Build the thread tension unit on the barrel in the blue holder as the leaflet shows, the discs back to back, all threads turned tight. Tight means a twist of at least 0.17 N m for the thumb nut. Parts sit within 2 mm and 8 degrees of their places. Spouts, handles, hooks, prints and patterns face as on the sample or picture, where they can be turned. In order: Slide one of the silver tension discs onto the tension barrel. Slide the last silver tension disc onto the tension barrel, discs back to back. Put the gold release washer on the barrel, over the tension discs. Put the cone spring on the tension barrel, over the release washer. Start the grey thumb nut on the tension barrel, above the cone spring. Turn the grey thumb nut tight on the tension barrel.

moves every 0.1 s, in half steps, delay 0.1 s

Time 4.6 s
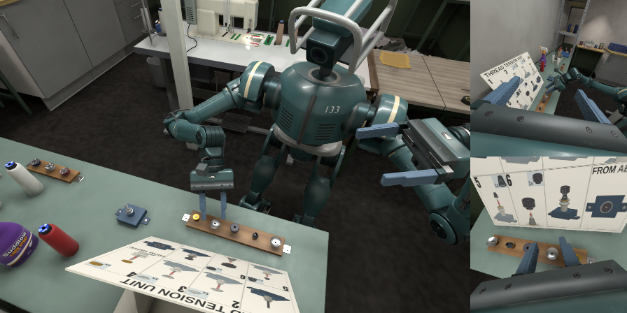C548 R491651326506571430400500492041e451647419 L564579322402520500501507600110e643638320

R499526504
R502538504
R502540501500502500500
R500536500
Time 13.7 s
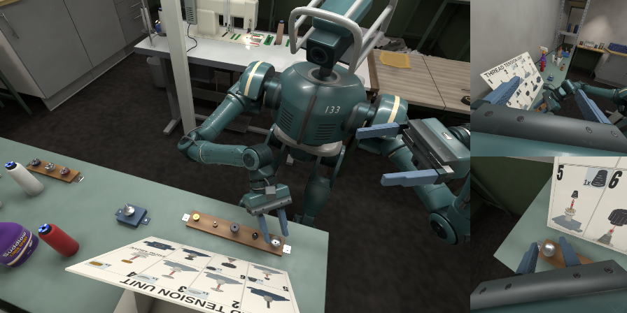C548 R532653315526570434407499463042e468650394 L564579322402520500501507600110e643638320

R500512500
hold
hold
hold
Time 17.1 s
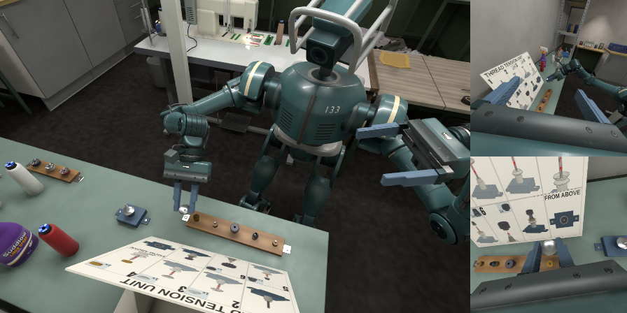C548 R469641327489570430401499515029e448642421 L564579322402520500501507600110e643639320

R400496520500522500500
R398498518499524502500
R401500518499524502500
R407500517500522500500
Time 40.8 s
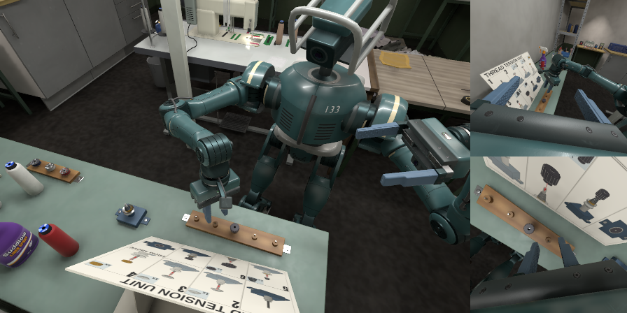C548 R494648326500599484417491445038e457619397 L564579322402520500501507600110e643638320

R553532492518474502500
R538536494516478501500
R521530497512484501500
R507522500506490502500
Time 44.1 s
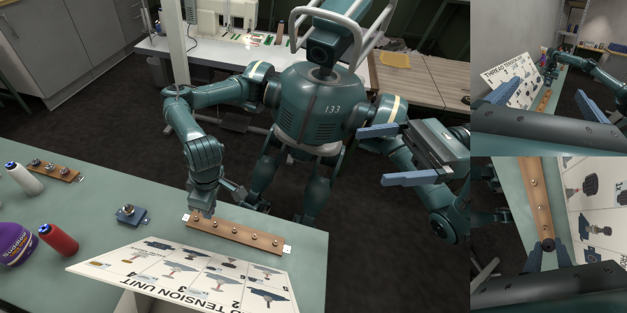C548 R486642327500600499476499403025e460604396 L564579322402520500501507600110e643638320

R430498511500464500500
R428498510500464500500
R428496510500462500500
R428498510501462503500
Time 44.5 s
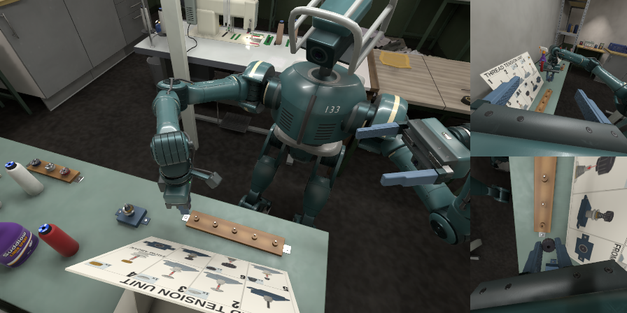C548 R470641330500600500504500400025e456604401 L564579322402520500501507600110e643638320

R430498511501462503500
R430498511500464500500
R428498510500464500500
R428498510500462500500
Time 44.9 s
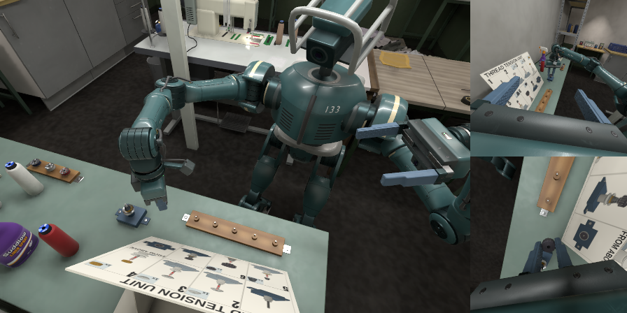C548 R456641332500600500528500404025e454604404 L564579322402520500501507600110e643638320

R430498511500462500500
R430498511500462500500
R434502509500464500500
R440508508499468502500
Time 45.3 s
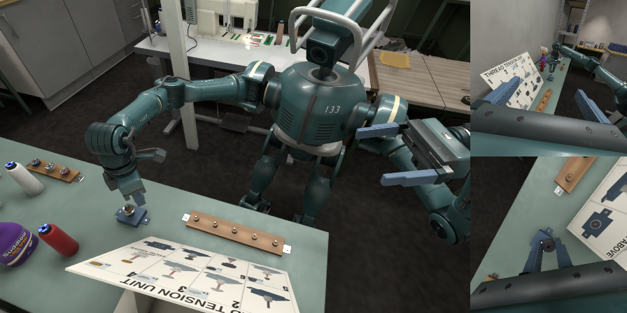C548 R440641334500600500554500416025e454604405 L564579322402520500501507600110e643638320

R452518506499472502500
R468524505500476500500
R484524502502486501500
R496518499
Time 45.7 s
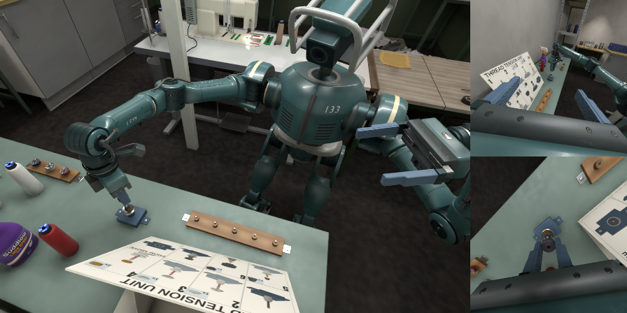C548 R428643336500600500572500430025e454606404 L564579322402520500501507600110e643638320

R501510498
hold
R500500500
hold
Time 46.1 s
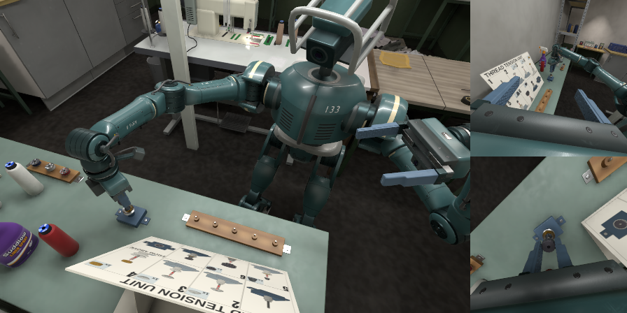C548 R427646336499600501575501433025e454607404 L564579322402520500501507600110e643638320

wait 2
R500504500
R498508499
R498512499
R500510500
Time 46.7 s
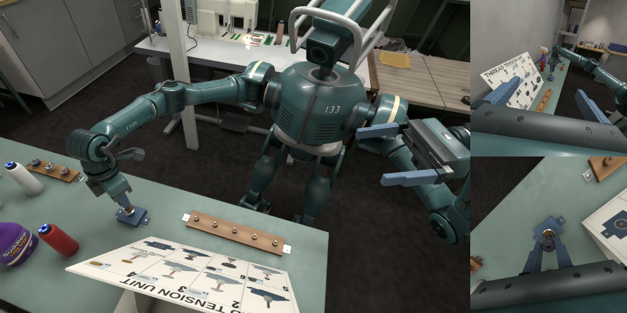C548 R427647336499600501574501433025e454607404 L564579322402520500501507600110e643638320

R500508500
R500508500
hold
hold
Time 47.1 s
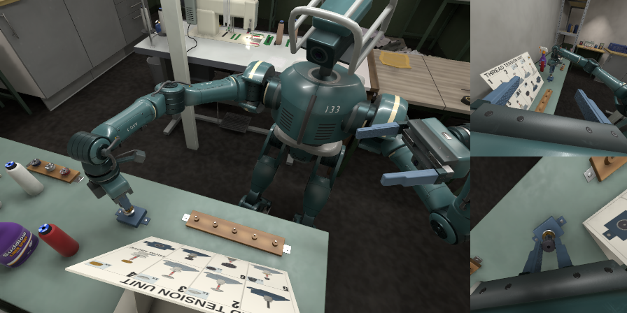C548 R427649336499600501574501433025e454608404 L564579322402520500501507600110e643638320

hold
R498504499
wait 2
R501504498
hold
R500502500
hold
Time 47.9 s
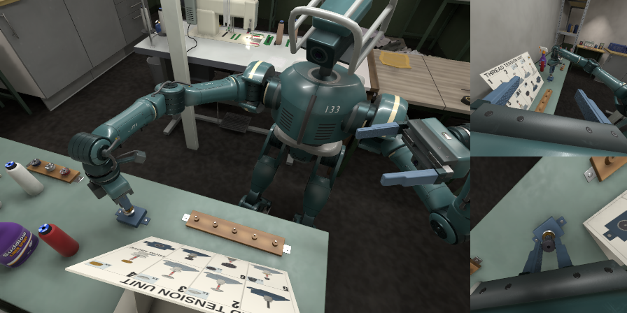C548 R427649336499600501574501433025e453608404 L564579322402520500501507600110e643638320

R499500502498500499500
hold
R497500501
hold
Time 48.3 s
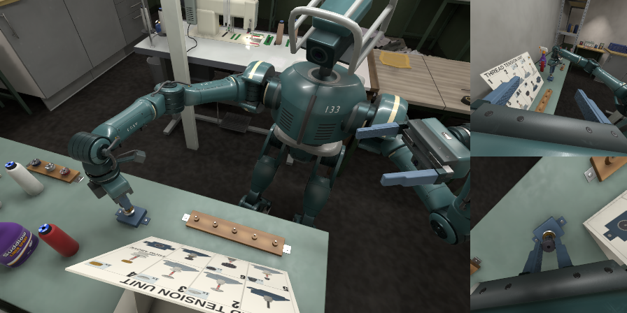C548 R427650336500600500574500433025e453608405 L564579322402520500501507600110e643638320

hold
R498500499
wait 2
R498502499
hold
R500504500
R500506500499508502500
R498506499500544500500
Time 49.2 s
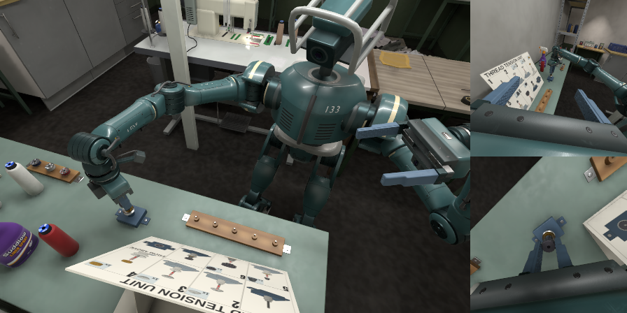C548 R427650336500600500574500433025e453608405 L564579322402520500501507600110e643638320

R498502499500584500500
R498500499502604501500
R498500499502608501500
R498500499502608501500
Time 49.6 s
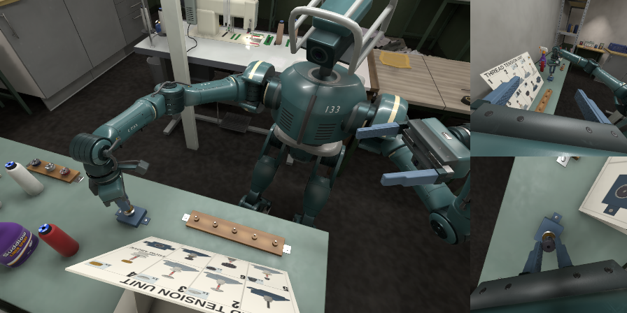C548 R427650336500600500531500405025e453609405 L564579322402520500501507600110e643638320

R498500499502608501500
R498500499503608499500
R498500499503608499500
R498500499503608499500
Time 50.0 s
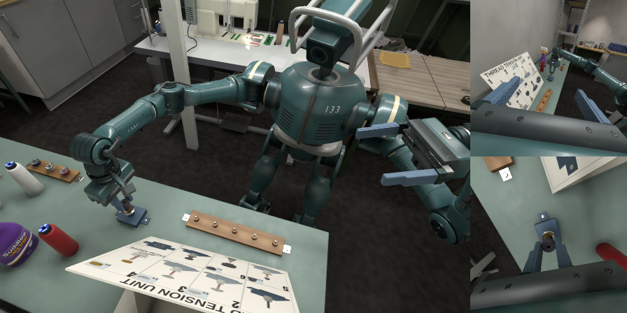C548 R427650336500600500454500411025e453609405 L564579322402520500501507600110e643638320

R498500499503608499500
R498500499503610499500
R498500499502610501500
R498500499500606500500e501492503
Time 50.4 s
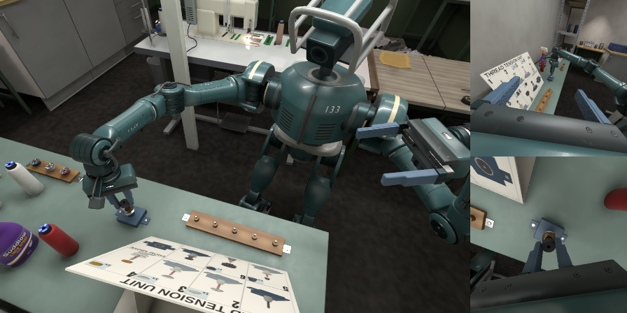C548 R427651336499600500407500463025e453609405 L564579322402520500501507600110e643638320

R498500499500608500500
R498500499503610499500
R500500500503608499500
R500500500500608500500
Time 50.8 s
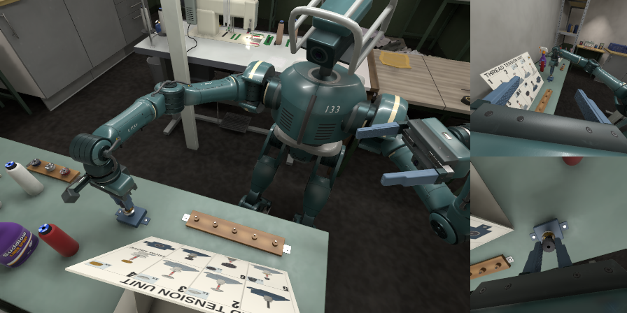C548 R427651336500600500414499551025e453608405 L564579322402520500501507600110e643638320

R500500500500606500500
R500500500502606501500
R500498500502608501500
R500498500502608501500
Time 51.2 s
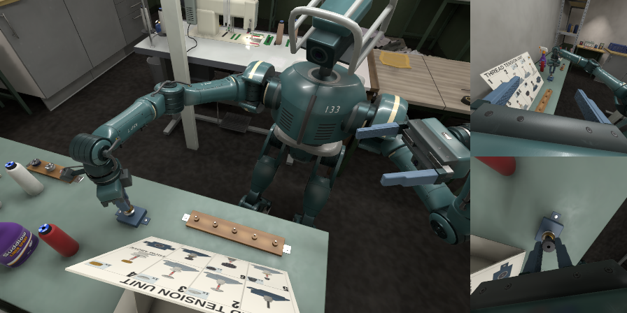C548 R427651336500600500476500597025e453608405 L564579322402520500501507600110e643638320

R500498500502608501500
R500498500503606499500
R500498500503604499500
R498498499503608499500
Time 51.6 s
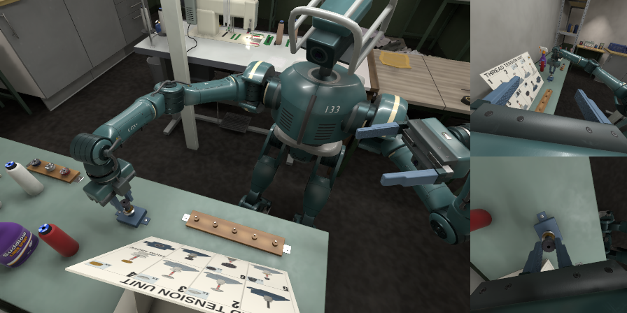C548 R427651336499600500554501584025e453608406 L564579322402520500501507600110e643638320

R498498499503608499500
R498498499501606498500
R498498499500598500500
R498498499500562500500
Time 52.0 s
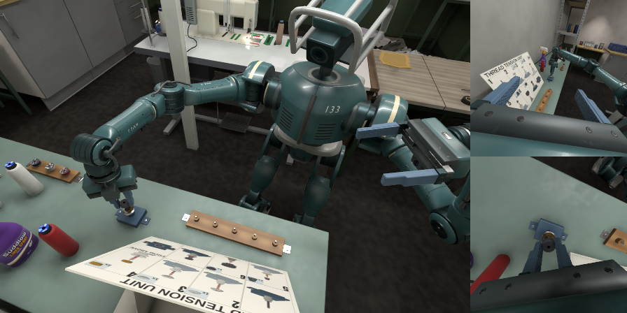C548 R427651336499600500598501520025e453608405 L564579322402520500501507600110e643638320

R498498499500522500500
hold
hold
R498498499500500500510
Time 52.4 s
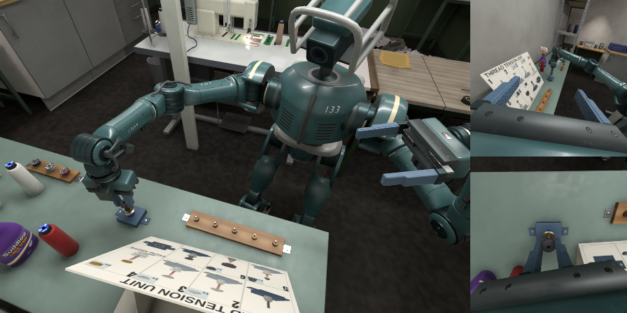C548 R427651336499600500600501492025e453608405 L564579322402520500501507600110e643638320

R498498499500500500507
hold
hold
R500500500500492500500
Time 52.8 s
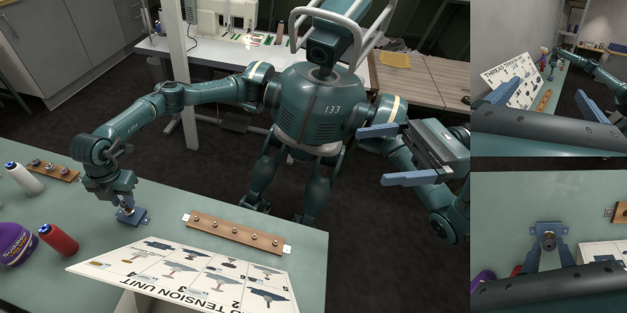C548 R427650336499600500600501491032e453608405 L564579322402520500501507600110e643638320

R500500500500454500500
R500500500500412500500
R500500500500394500500
R500500500500390500500
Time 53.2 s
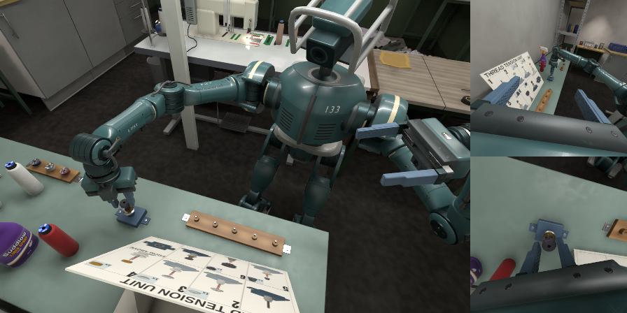C548 R427650336499600500597501526032e453608405 L564579322402520500501507600110e643638320

R500500500500388500500
R500500500500388500500
R500500500498388499500
R500500500498388499500
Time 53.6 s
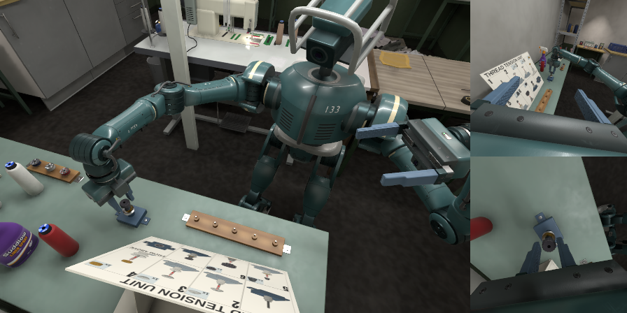C548 R427650336499600501546500589032e453609405 L564579322402520500501507600110e643638320

R500500500500390500500
R502500501500390500500
R502500501500390500500
R500500500500390500500
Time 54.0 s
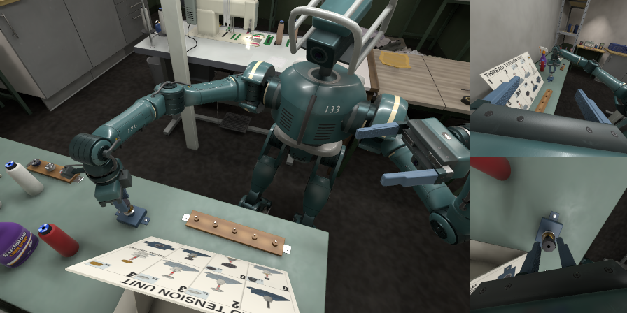C548 R427650336499600501475499597032e453609405 L564579322402520500501507600110e643638320

R500502500498390499500
R500502500498388499500
R500500500500388500500
R500500500500388500500
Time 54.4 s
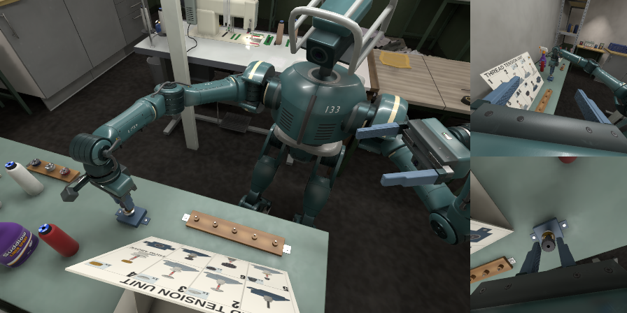C548 R427651336500600500407500537032e453609405 L564579322402520500501507600110e643638320

R500500500498390499500
R499500502498390499500
R500500500500390500500
R500500500500388500500
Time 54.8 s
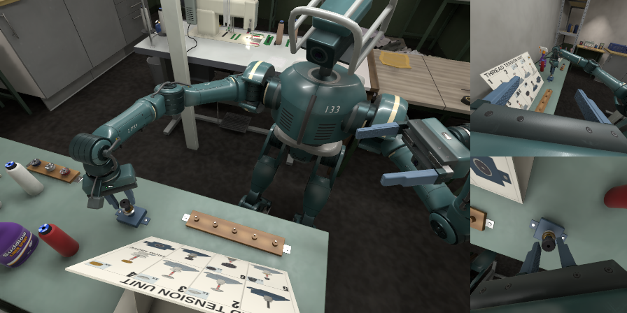C548 R427650336500600500410500456032e453609405 L564579322402520500501507600110e643638320

R500500500500388500500
R500500500498388499500
R500500500498390499500e499496504
R500500500500390500500
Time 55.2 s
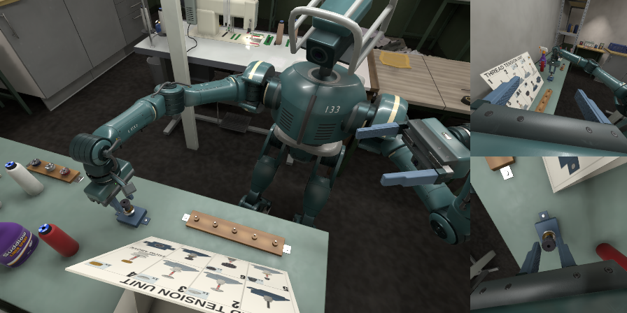C548 R427650336500600500474500403032e453609405 L564579322402520500501507600110e643638320

R500500500500390500500
R500500500500388500500
R500500500498390499500
R502500501498396499500
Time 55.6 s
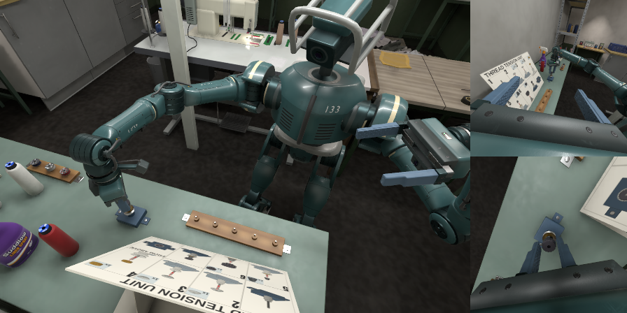C548 R427651336500600501545501411032e453609405 L564579322402520500501507600110e643638320

R500500500500436500500
R500500500500478500500
hold
R500500500500500500490
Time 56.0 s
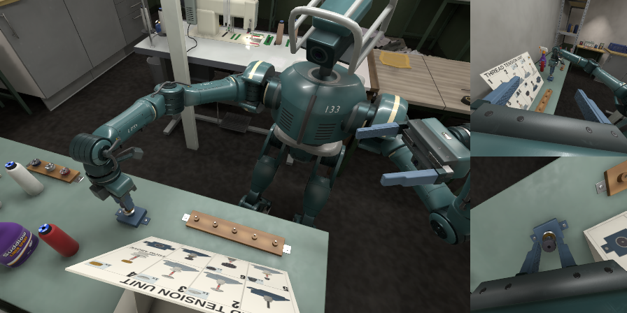C548 R427651337500600501588500452032e453609405 L564579322402520500501507600110e643638320

hold
hold
hold
R500500500500508500500
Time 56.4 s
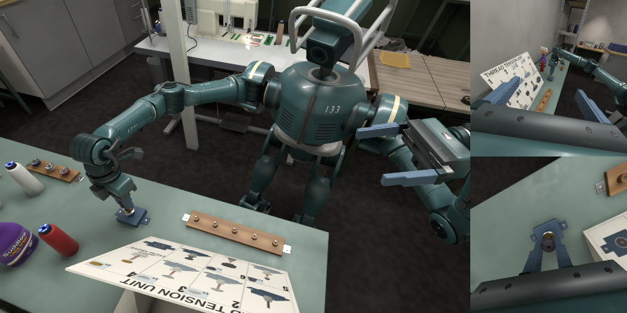C548 R427650336500600500588500452025e453609405 L564579322402520500501507600110e643638320

R500500500500546500500
R500500500502588501500
R500500500502608501500
R500500500502610501500
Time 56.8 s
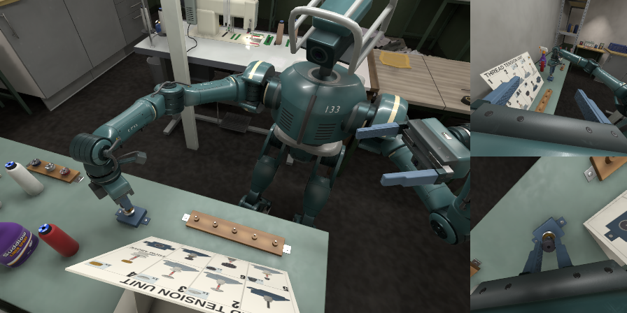C548 R427651336500600500566500425025e453609405 L564579322402520500501507600110e643638320

R499500502502610501500
R499500502502610501500
R499500502502612501500
R499500502503612499500
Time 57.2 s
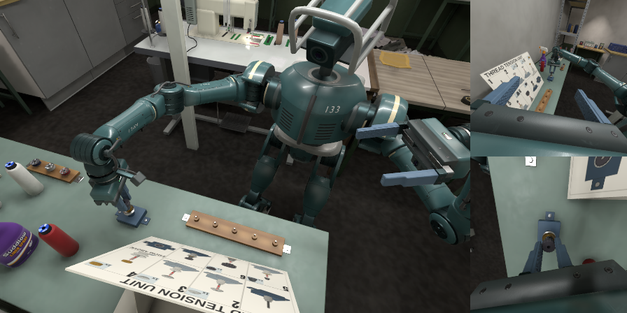C548 R427651336500600500490500401025e453609405 L564579322402520500501507600110e643638320

R499500502503612499500
R499500502503610499500e503494499
R499500502503610499500
R501500503503612499500
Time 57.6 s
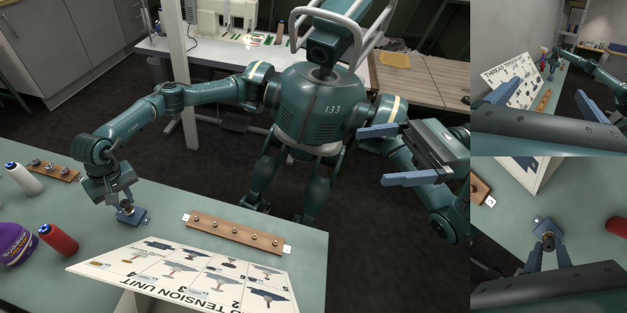C548 R427651336500600500419499441025e453609405 L564579322402520500501507600110e643638320

R501500503503612499500
R501498503503612499500
R501498503503610499500
R501498503501610498500
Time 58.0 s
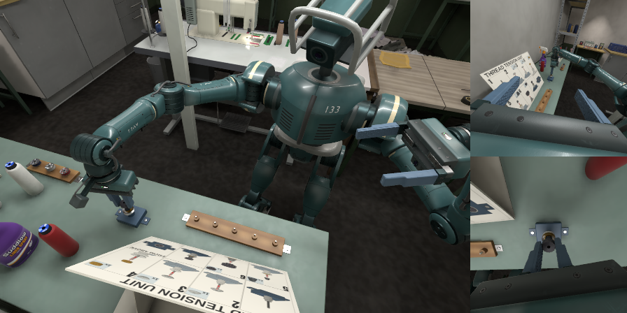C548 R427651336499600500402499521025e453609405 L564579322402520500501507600110e643638320

R502498504501612498500
R502498504501612498500
R502498504501610498500
R503498502501610498500
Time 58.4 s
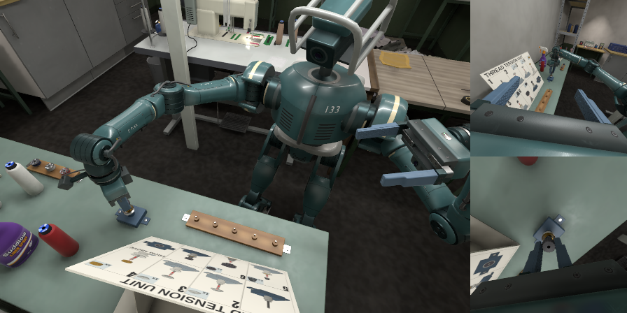C548 R427651336499600500450500586025e452609406 L564579322402520500501507600110e643638320

R503498502501610498500
R503498502501610498500
R502498501501610498500
R502498501501610498500
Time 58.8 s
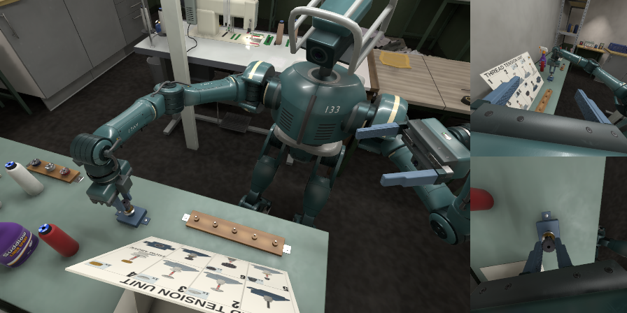C548 R427651336499600500530500595025e452609406 L564579322402520500501507600110e643638320

R502498501501610498500e502492497
R502498501501612498500
R502498501501610498500
R502498501501602498508
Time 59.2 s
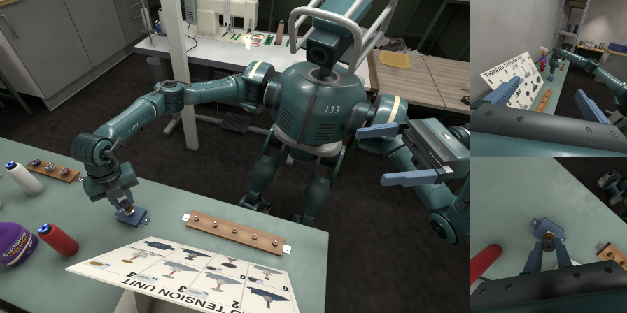C548 R427651337499600500591501541025e453608406 L564579322402520500501507600110e643638320

R500498500501564498500
R500500500501524498500
hold
hold
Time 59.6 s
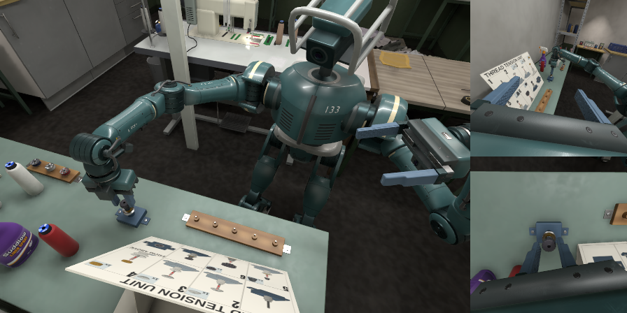C548 R427650336499600501600501493033e453608405 L564579322402520500501507600110e643638320

hold
hold
R500500500500452500500
R500500500498406499500
R500500500498392499500
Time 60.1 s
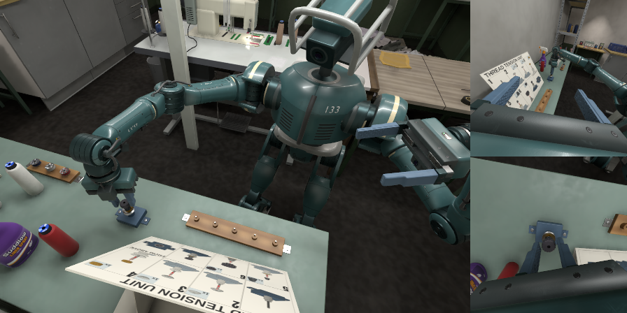C548 R427651337500600501599500517033e453608405 L564579322402520500501507600110e643638320

R500500500500390500500
R500500500500388500500
R501500498498388499500
R500500500498388499500
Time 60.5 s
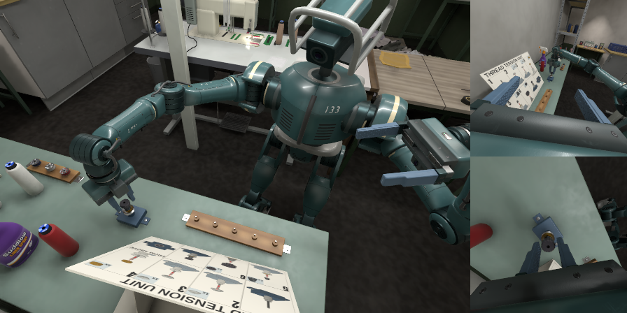C548 R427651337500600501554499584033e453608405 L564579322402520500501507600110e643638320

R500500500497388501500
R500500500499390502500
R500500500500390500500
R500500500500388500500
